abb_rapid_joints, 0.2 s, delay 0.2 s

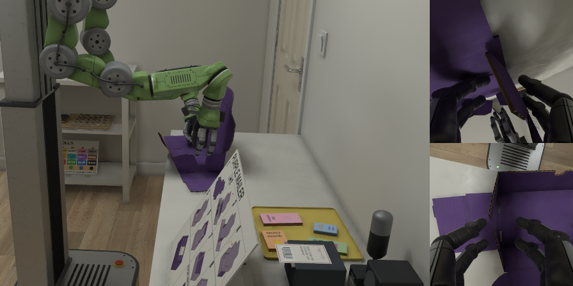R joints -9 -14 72 41 58 -137 -41, 463 -109 92, -16 9 -98, -22 97 12, 41, tips 19 -29 147, 18 29 147, -18 29 147, -18 -29 147. L joints 21 -8 15 82 90 -109 -170, 465 123 34, 28 -77 -57, 94 10 33, 40, tips 19 32 147, 18 -24 143, -18 -32 146, -18 41 147. Torso joints 741. Base. Camera 473 -1681 689, 2 94 -34, 100 0 5
T_ROB_R: MoveAbsJ [-9.0,-13.6,72.1,40.5,58.3,-136.9,-41.1], vmax, fine, tool0;
T_ROB_R: g_MoveTo 41.4;
T_ROB_R: Set_thumb [18.6,-28.8,147.1];
T_ROB_R: Set_index [18.4,28.6,147.1];
T_ROB_R: Set_middle [-18.4,29.2,146.9];
T_ROB_R: Set_ring [-18.4,-28.7,146.8];
T_ROB_L: MoveAbsJ [20.6,-7.9,14.7,82.5,90.1,-109.3,-169.6], vmax, fine, tool0;
T_ROB_L: g_MoveTo 40.5;
T_ROB_L: Set_thumb [18.8,32.3,146.6];
T_ROB_L: Set_index [18.4,-24.2,143.3];
T_ROB_L: Set_middle [-18.4,-32.5,146.3];
T_ROB_L: Set_ring [-18.4,41.2,146.9];
Set_torso [740.6];
Set_base [0.0,0.0,0.0];

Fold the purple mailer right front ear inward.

T_ROB_R: MoveAbsJ [-9.0,-11.9,65.2,41.1,52.5,-128.4,-47.4], vmax, fine, tool0;
T_ROB_R: Set_thumb [18.6,-28.9,147.1];
T_ROB_R: Set_index [18.4,28.7,147.0];
T_ROB_R: Set_middle [-18.4,29.3,147.0];
T_ROB_R: Set_ring [-18.4,-28.6,146.7];
T_ROB_L: MoveAbsJ [20.6,-8.3,12.8,83.1,89.4,-107.5,-172.8], vmax, fine, tool0;
T_ROB_L: g_MoveTo 38.9;
T_ROB_L: Set_thumb [18.8,30.0,146.9];
T_ROB_L: Set_index [18.4,-32.6,147.2];
T_ROB_L: Set_middle [-18.4,-29.9,147.0];
T_ROB_L: Set_ring [-18.4,30.1,147.1];
Set_torso [737.1];
Set_base [0.2,0.0,0.0];
